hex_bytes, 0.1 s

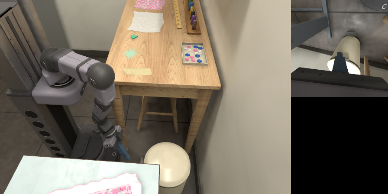R -104 981 475, 42 85 -32, 21 25 94, 0. Camera 1382, -1 74 68, 100 1 0

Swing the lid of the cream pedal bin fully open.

7F783286D7FE7C8811FFF
